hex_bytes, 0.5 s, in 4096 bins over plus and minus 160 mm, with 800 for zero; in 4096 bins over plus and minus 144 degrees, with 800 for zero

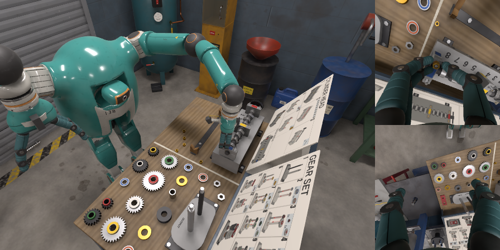R -337 424 348, 0 100 0, 69 0 73, 126, tips 0 -75 146, 12 74 147, -12 74 147. L 154 655 576, -1 100 0, 14 0 99, 16, tips 0 17 146, 12 -16 146, -12 -16 146. Base. Camera 1629, 1 70 72, 100 -1 0

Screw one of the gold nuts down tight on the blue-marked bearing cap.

80080080080080080000080080080080080080080080080080C8007EC8037FD7E1F438007A77FA80083380080082C808800800800
